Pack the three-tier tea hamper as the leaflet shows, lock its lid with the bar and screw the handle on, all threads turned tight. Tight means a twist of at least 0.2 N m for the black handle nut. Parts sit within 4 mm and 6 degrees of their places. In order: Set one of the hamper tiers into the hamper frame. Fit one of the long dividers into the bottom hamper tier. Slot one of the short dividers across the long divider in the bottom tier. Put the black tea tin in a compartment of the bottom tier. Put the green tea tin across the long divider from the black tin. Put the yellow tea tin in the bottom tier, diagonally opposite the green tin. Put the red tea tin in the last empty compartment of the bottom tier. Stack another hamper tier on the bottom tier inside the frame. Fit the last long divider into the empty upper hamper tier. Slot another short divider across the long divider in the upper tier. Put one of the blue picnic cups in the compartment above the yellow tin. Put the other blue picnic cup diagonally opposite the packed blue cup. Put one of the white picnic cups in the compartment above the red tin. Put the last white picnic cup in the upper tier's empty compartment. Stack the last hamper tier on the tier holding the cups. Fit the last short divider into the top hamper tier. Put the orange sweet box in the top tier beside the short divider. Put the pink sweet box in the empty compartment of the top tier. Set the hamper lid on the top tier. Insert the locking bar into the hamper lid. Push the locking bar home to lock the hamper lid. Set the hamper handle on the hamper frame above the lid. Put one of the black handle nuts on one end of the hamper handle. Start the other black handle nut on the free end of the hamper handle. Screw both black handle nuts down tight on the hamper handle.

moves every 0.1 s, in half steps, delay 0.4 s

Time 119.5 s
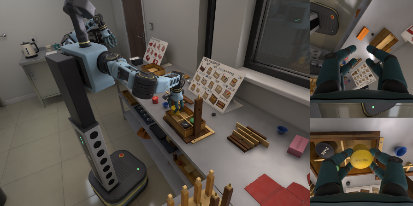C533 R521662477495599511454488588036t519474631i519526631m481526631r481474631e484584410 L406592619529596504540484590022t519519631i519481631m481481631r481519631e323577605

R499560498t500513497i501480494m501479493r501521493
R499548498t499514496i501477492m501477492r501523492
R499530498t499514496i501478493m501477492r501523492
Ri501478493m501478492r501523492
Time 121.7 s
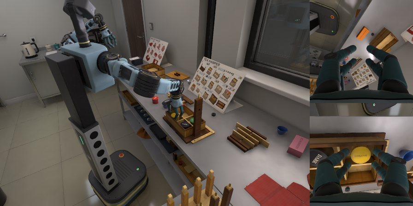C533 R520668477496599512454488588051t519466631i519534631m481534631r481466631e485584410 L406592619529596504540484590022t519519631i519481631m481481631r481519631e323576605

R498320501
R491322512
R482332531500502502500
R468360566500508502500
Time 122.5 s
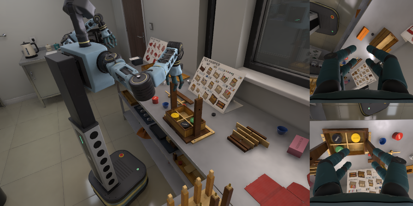C533 R519619480497599512455487588051t519466631i519534631m481534631r481466631e482585408 L406592618529596504540484590022t519519631i519481631m481481631r481519631e323576605

R409494657501522502500
R407498656501522502500e570452643
R409502657501522502500e558450652
R413514656501522502500
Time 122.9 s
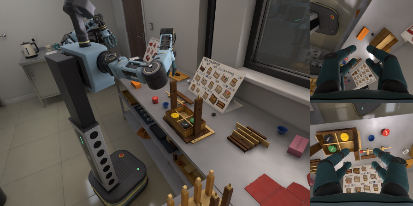C533 R511609499498599511463489592051t519466631i519534631m481534631r481466631e496578420 L406592619529596504540484590022t519519631i519481631m481481631r481519631e323576605

R419532649501522502500
R431574625503518503500
R446612594504514501500
R466646556e508542562
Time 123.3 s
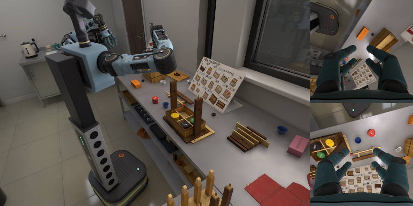C533 R498608523498599511475489596051t519466631i519534631m481534631r481466631e508571440 L406592619529596504540484590022t519519631i519481631m481481631r481519631e323576605

R481666526e506552536
R492676506504500501500
R496680499
R499680498
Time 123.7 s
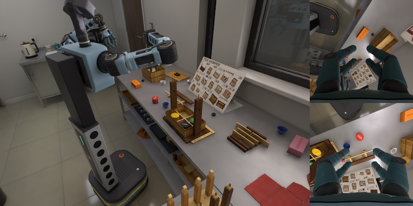C533 R487622544499599510485489598051t519466631i519534631m481534631r481466631e512570465 L405592619529596504540484590022t519519631i519481631m481481631r481519631e323576605

R497676497e496570526
R497656497e494562523
R497628495e493552521
R497584495e495536513
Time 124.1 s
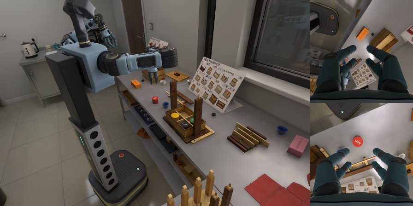C533 R487646545498599511485489598051t519466631i519534631m481534631r481466631e513577468 L405592619529596504540484590022t519519631i519481631m481481631r481519631e323576605

Re496520507
hold
hold
hold
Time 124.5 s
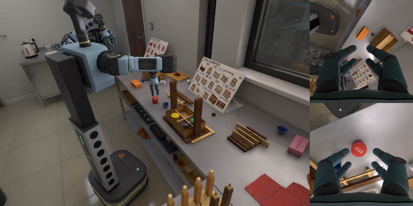C533 R486669545498599511485489598051t519466631i519534631m481534631r481466631e512587471 L405592619529596504540484590022t519519631i519481631m481481631r481519631e323576605

hold
hold
hold
R501500496
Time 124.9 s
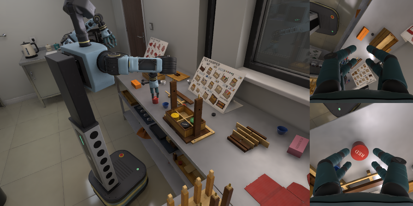C533 R486673545498599512485488598051t519466631i519534631m481534631r481466631e512589472 L405592619529596504540484590022t519519631i519481631m481481631r481519631e323576605

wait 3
Rt500495500i500505500m500505500r500495500
R499504498
R500520498
R501538496
R503548497
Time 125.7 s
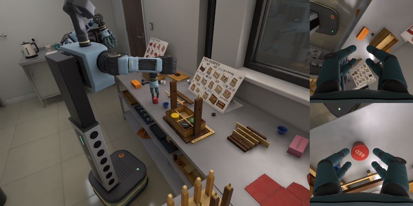C533 R486673545498599512485488598051t519466631i519534631m481534631r481466631e512590472 L405592619529596504540484590022t519519631i519481631m481481631r481519631e323576605

R502548499
R500534498
hold
hold
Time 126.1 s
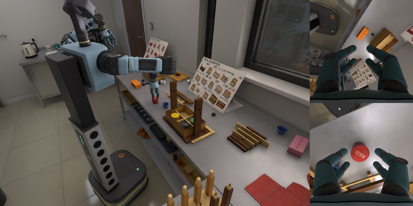C533 R486676545498599512485488598060t519461631i519538631m481538631r481462631e511591472 L405592619529596504540484590022t519519631i519481631m481481631r481519631e323576605

hold
hold
R499500498t500505500i500495500m500495500r500505500
R499502498
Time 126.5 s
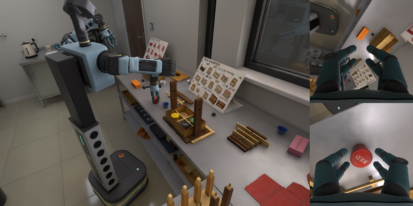C533 R487682545498599512485488598061t519461631i519538631m481538631r481462631e511594473 L405592619529596504540484590022t519519631i519481631m481481631r481519631e323576605

Rt500505500i500495500m500495500
Rt500505500i500495500m500495500r500505500
Rt500505500i500495500m500495500r500505500
Rt500505500i500495500m500495500r500505500
Rt500504500i500495500m500495500r500505500
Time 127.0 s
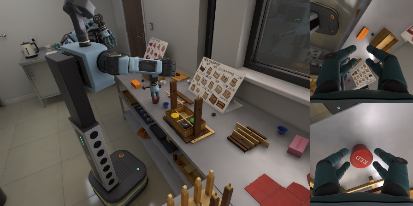C533 R487682545498599512485488598055t519464631i519536631m481536631r481464631e511594473 L405592619529596504540484590022t519519631i519481631m481481631r481519631e323576605

Rt500504500i500495500m500495500r500505500
Rt500504500i500495500m500495500
Rt499500500i500499500m500499500r500501500
Rt500505499i500491498m500491498r500509498
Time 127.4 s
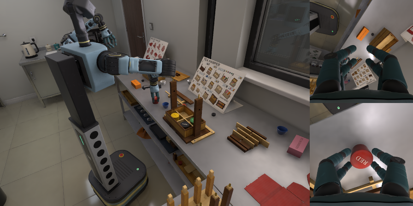C533 R487682545498599512485488598044t519470631i519531631m481531631r481469631e511594474 L405592619529596504540484590022t519519631i519481631m481481631r481519631e323576605

R500494498t500511497i500483495m500482495r500518495
R500470498t500515495i500477492m500476492r500524492
R505438497t500514496i500478493e507470487
R521400489500498500500r500522493e512450468
R544378478500496500500e513438448
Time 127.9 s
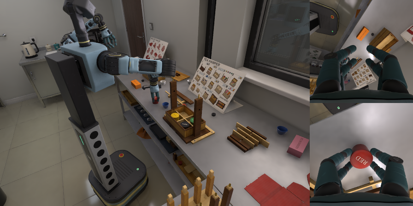C533 R487682545498599512485488598039t518472631i519527631m481528631r481472631e511594474 L405592619529596504540484590022t519519631i519481631m481481631r481519631e323576605

R584388461500492500500
R618416444500488500500
R646452432500484502500
R661476428500482502500
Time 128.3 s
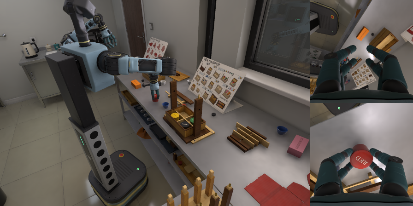C533 R488675545498599512485488598035t519475630i519526630m481526631r481474630e511590471 L405592619529596504540484590022t519519631i519481631m481481631r481519631e323576605

R668490425498482500500
R669496424498482500500e492492455
R669498422500482498500
R666498417500482498500
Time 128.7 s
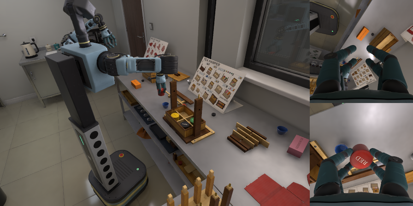C533 R503661538498599512479487597035t519475630i519526630m481526631r481474630e512583458 L405592619529596504540484590022t519519631i519481631m481481631r481519631e323577605

R655498404500480498500
R633498384500480498500
R585498360499480498500
R532498343499482498500
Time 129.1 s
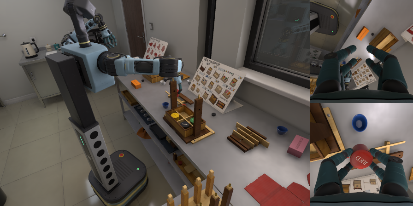C533 R528660526495599512470488595035t519475630i519525630m481526631r481474630e511583450 L406592619529596504540484590022t519519631i519481631m481481631r481519631e323577605

R467498348
R419500367499492498500
R404506403
R416512439500498500500
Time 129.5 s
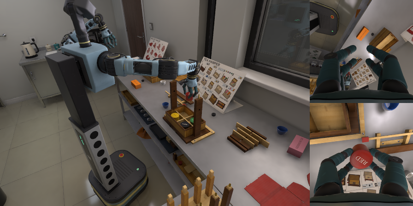C533 R550660510494599512460487591035t519475630i519525630m481526631r481474630e509583444 L406592619529596504540484590022t519519631i519481631m481481631r481519631e323577605

R444512468
hold
hold
hold
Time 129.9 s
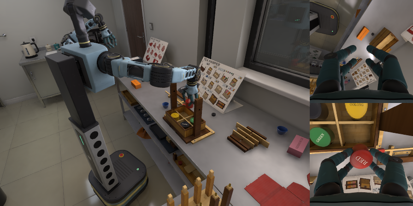C533 R543660489495599511455488588035t519475630i519525630m481526631r481474630e500582425 L405592618529596504540484590022t519519631i519481631m481481631r481519631e323577605

hold
hold
hold
hold
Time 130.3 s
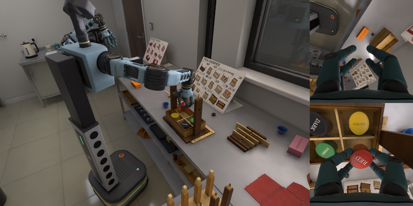C533 R536662485495599511454488588035t519475630i519525630m481526631r481474630e496582420 L406592619529596504540484590022t519519631i519481631m481481631r481519631e323577605

hold
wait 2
R498512501
R496528501
R496552501
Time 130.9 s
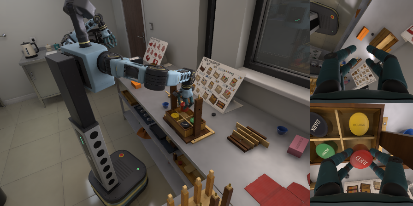C533 R536662485495599511455488588035t519475630i519525630m481526631r481474630e496582420 L406592619529596504540484590022t519519631i519481631m481481631r481519631e323577605

R498568500
R498572500
R499564498500500498500
R498542500
R499522498
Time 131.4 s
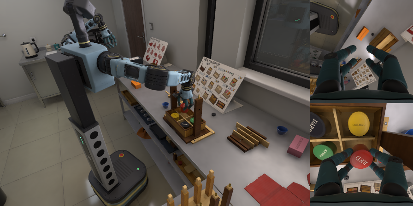C533 R536665485494599511455488588035t519475630i519525630m481526631r481474630e497582421 L406592619529596504540484590022t519519631i519481631m481481631r481519631e323577605

hold
hold
hold
hold
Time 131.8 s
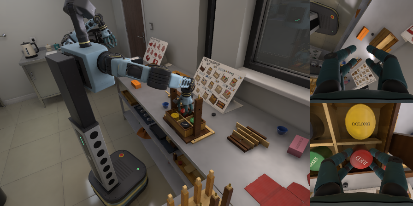C533 R536675485495599511455488588035t519475630i519525630m481526631r481474630e499584425 L406592619529596504540484590022t519519631i519481631m481481631r481519631e323577605

R498500500t500506498i500489497m500489497r500511497 L520520511504506501500t500504500i500496500m500496500r500504500
R498502500t500499500i500499500m500499500r500499500 L542542522508512502500
Rt500498500i500502500m500502500r500498500 L573572540512520503500
R498500500t500496500i500504500m500504500r500496500 L595592552516526504500
R498492500t500495500i500506500m500506500r500495500 L607604559517528504500
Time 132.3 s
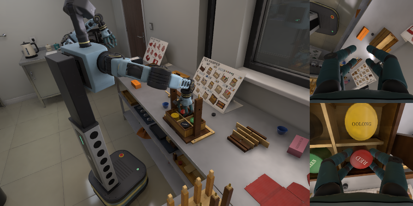C533 R536677485495599511454488588035t519475630i519526630m481526631r481474630e500584425 L405592619529596504540484590022t519519631i519481631m481481631r481519631e323577605

R498478500t499494501i500507500m500506500r500494500 L613610562520530503500e587528531
R498456500t499496501i500505500m500504500r500496500 L613612562522532501500
R498432500i500502500 L612614564523532499500
R498396500 L612614564523532499500
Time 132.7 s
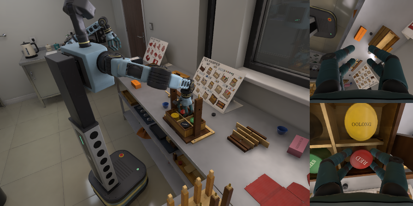C533 R536677485495599511454488588040t519472630i519528631m481528631r481471631e500584425 L414601624528596506548481586029t519523631i519477631m481478631r481522631e330579609

R498360500 L614616565523532499500
R498336500 L614614565523532497500
R498324500 L614614565524532495500
R499318498 L609612561522530495500
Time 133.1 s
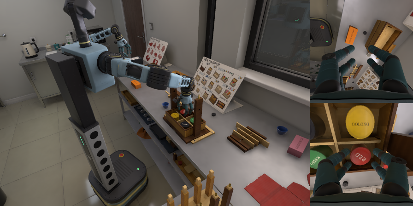C533 R536672485495599511455488588051t519466631i519534631m481533631r481466630e498583423 L432618634527596510562475575030t519523631i519477631m481477631r481523631e344583613

R496318501 L601608557520528495500
R487320511 L578594544517522496500
R475330529500500500500 L551578529514516495500
R452358562500498498500 L525550516
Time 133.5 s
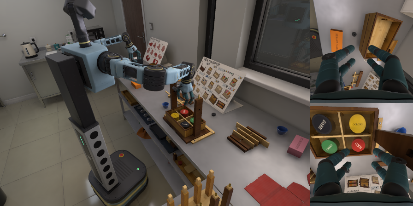C533 R536646485496599511455488588051t518466631i519534631m481533631r481466630e493580417 L452638645530594515574467558030t519523631i519477631m481477631r481523631e365591613

R428390594503500497500
R407430621503500495500e550480568
R400460632504500493500e550476576 L500502502e504496499
R406482623e546474575 Le504498499
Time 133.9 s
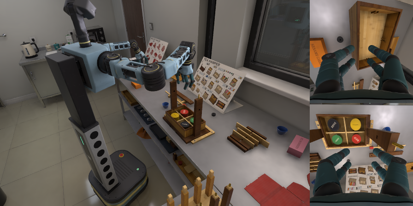C533 R535622487496599512455488588051t518466631i519534631m481533631r481466630e494579418 L464651651533593518580463547030t519523631i519477631m481477631r481523631e375595611

R422492602503500495500
R449494568
R471496536
hold
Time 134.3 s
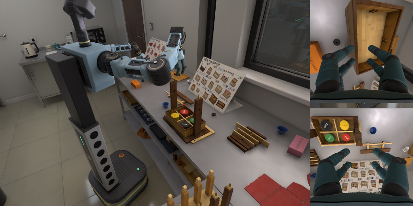C533 R524608503499599513455488588051t518466631i519534631m481533631r481466630e501577427 L465654652534592519580461545030t519523631i519477631m481477631r481523631e377596610

L497498497
hold
hold
hold
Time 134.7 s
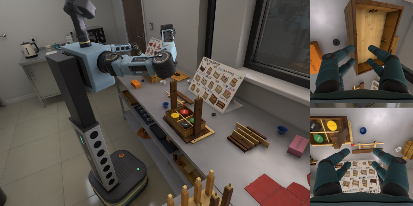C533 R515607516502599513454489588051t518466631i519534631m481533631r481466630e505574435 L466655653534592519580461545030t519523631i519477631m481477631r481523631e377596610

hold
hold
L496498499
hold
hold
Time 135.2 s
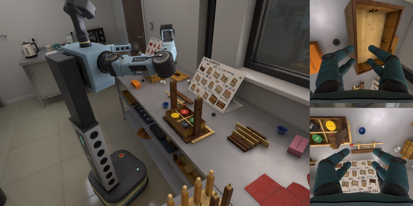C533 R514607516501599514454488588051t518466631i519534631m481533631r481466630e506574435 L465654652534592519580461545030t519523631i519477631m481477631r481523631e377596610

L494524499t500494500i500504500m500505500r500494500
L495550497
L495570497t500494500i500504500m500505500
L495570497t500494500i500504500m500505500r500494500
L497550497t500494500i500504500m500505500r500494500
L497528497t500494500i500504500m500505500r500494500
Lt500494500i500504500m500505500r500494500
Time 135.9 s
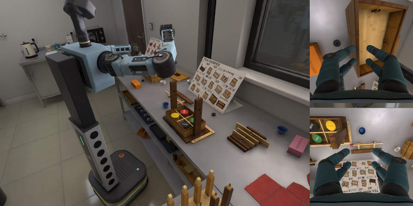C533 R514607516501599514454488588051t518466631i519534631m481533631r481466630e506574435 L465659652534592519580461545022t519518631i519480631m481481631r481518631e377597610

Lt500494500i500504500m500505500r500494500
Lt500496500i500504501m500505500r500494500
Lt500500499i500504500m500501499r500499499
Li500505500m500500499r500500499
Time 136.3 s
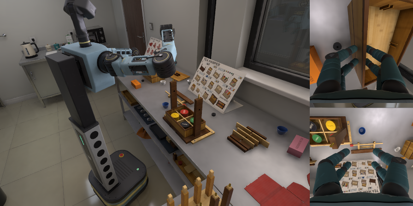C533 R514607517501599514454488588051t518466631i519534631m481533631r481466630e506574435 L465666652534592519580461545011t519512631i519484631m481486631r481512631e378601608

Lt500492496i500508496m500510496r500489495
Lt500480491i500522488m500525487r500473485
L497494497t500472484i500534477m500537476r500461473
L491478494t500471481i500537472m500539471r500459468
L484458488
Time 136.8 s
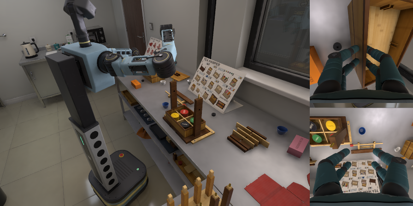C533 R514607516501599514454488588051t518466631i519534631m481533631r481466630e506574435 L465667652534592519580461545006t519511632i519488631m481488631r481511632e378601608

L463426475t500472482
R495498497 L442402457i500536473m500538472
L421384442
L409376433
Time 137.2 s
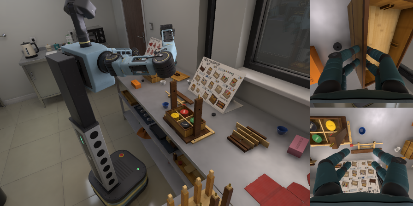C533 R515607517501599514454488588051t518466631i519534631m481533631r481466630e506574435 L465667652534592519580461545001t519508631i519490630m481490630r481508631e378601608

L404372427
L401372425500500500500
L401372425
L401372425
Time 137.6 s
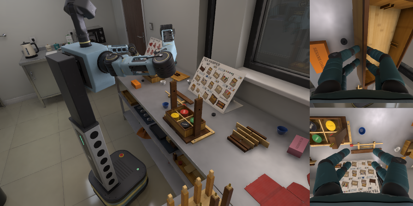C533 R514607517501599514454488588051t518466631i519534631m481533631r481466630e506574435 L458654647534592519580461545001t519507631i519490630m481491630r481508631e366596612

L401372425
L401374425
L401374425
L404378427
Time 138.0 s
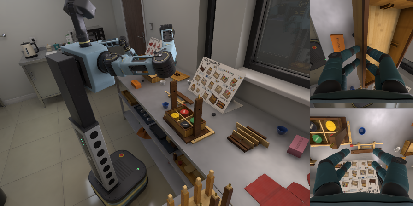C533 R514607517501599514454488588051t518466631i519534631m481533631r481466630e506574435 L443635636534592520580460545001t519507631i519490630m481491630r481508631e349589613

L417392437
L432412449
L455442466
hold
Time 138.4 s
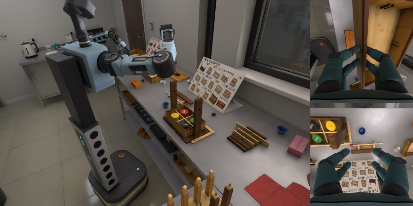C533 R514607517501599514454488588051t518466631i519534631m481533631r481466630e506574435 L428616625534592520580460545001t519507631i519490630m481491630r481508631e335583611

hold
hold
hold
hold
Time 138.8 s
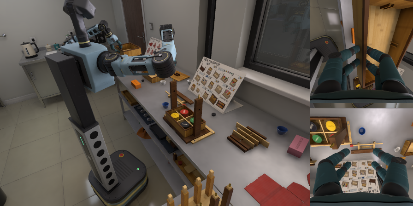C533 R514607516501599514454488588051t518466631i519534631m481533631r481466630e506574436 L417602617534592520580461545001t519507631i519490630m481491630r481508631e327578607

hold
hold
L499496496
L499494496
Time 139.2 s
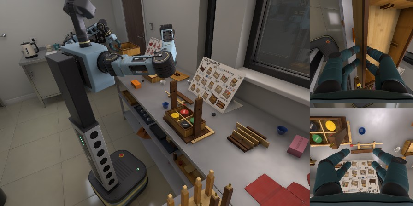C533 R514607517501599514454488588051t518466631i519534631m481533631r481466630e506574436 L416600616533592519580461545001t519507631i519490630m481491630r481508631e326578607

hold
L499496496503500497500
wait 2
L499496498500500498500
hold
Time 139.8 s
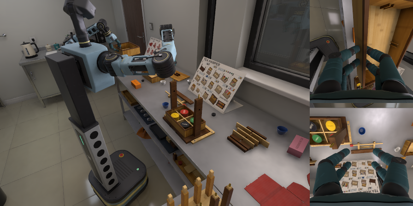C533 R514607517501599514454488588051t518466631i519534631m481533631r481466630e506574436 L416600616533592519580461545001t519507631i519490630m481491630r481508631e326578607

B500498500
B499493500
B497485500
B496476500
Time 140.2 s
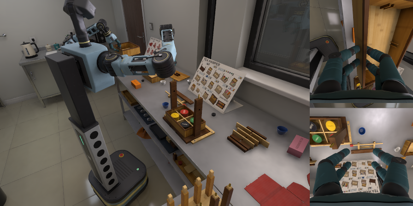C533 R514607517501599514454488588051t518466631i519534631m481533631r481466630e506574436 L416600616534592520580461545001t519507631i519490630m481491630r481508631e326578607

B495467500
B494460500
B492453500
B491447500
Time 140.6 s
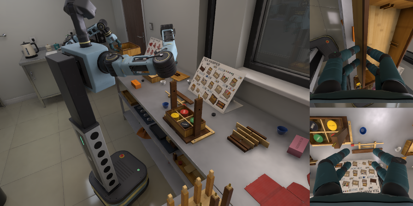C533 R516607514501599514454489588051t518466631i519534631m481533631r481466630e507574433 L418600614534592519580461545001t519507631i519490630m481491630r481508631e328578605

B491442501
Lm500537473r500460467 B490438501
B489434500
B489432500
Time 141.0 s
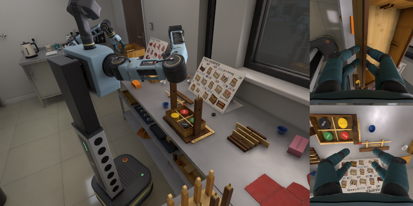C533 R527607500501599514454488588051t518466631i519534631m481533631r481466630e517574421 L429600599534592519580461545001t519507631i519490630m481491630r481508631e338578592

B489431500
B489431501
B489431500
B489433500
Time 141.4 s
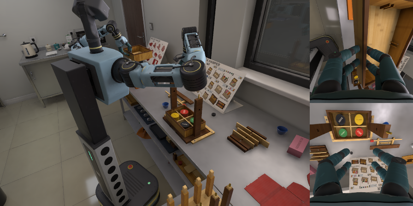C533 R543607479501599514454488588051t518466631i519534631m481533631r481466630e532574401 L444600579534592519580461545001t519507631i519490630m481491630r481508631e353578572

B490436500
B491441501
B491446501
B492452500
